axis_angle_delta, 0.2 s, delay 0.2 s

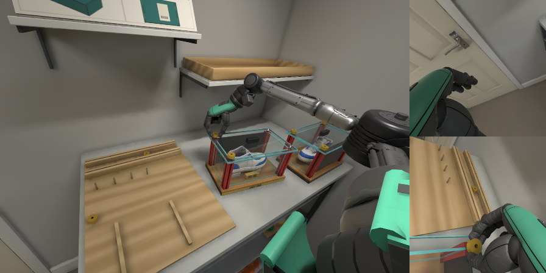R 497 -481 173, -1 0 -100, 80 60 -1, 17, tips 14 30 124, 24 62 125, 7 62 126, -10 40 64, -21 39 57. L 445 285 371, 0 1 -100, -100 0 0, 96, tips 15 12 123, 21 -106 124, 4 -106 125, -13 -107 122, -28 -104 102. Base. Head -42 26. Camera 127 -61 495, 61 -60 -52, -66 -75 9

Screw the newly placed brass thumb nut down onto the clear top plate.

right position: 0.1 0.0 0.1; rotation: -0.01 0.00 -1.00 47.2; gripper: 0.1; thumb: 0.3 2.1 -0.7; index: -0.2 -1.1 -0.4; middle: -0.1 -1.2 -0.5; ring: 0.0 0.0 -0.4; little: 0.0 0.0 -0.3
left position: 0.0 0.0 0.0
base: 0.0 0.0 0.0
